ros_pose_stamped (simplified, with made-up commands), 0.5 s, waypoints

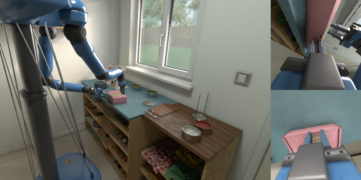R 617 -9 900, 13 -5 -99, -35 -94 0, 30. L 477 43 875, 75 -56 -36, 34 -14 93, 15. Base. Camera -300 -1031 1416, 69 64 -33, 69 -72 5
right_pose: {position: {x: 0.6172, y: -0.0087, z: 0.8995}, orientation: {x: 0.981, y: -0.179, z: 0.068, w: 0.012}}
right_gripper: {position: 0.0300}
left_pose: {position: {x: 0.4766, y: 0.0426, z: 0.8753}, orientation: {x: 0.718, y: 0.404, z: 0.228, w: 0.519}}
left_gripper: {position: 0.0152}
base: {forward: 0.0000, left: 0.0000, turn_left: 0.000}

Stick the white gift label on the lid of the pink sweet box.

right_pose: {position: {x: 0.5855, y: 0.0026, z: 0.8940}, orientation: {x: 0.981, y: -0.179, z: 0.068, w: 0.013}}
left_pose: {position: {x: 0.4786, y: 0.0423, z: 0.8734}, orientation: {x: 0.719, y: 0.405, z: 0.227, w: 0.518}}
left_gripper: {position: 0.0079}
base: {forward: 0.0003, left: -0.0001, turn_left: 0.000}
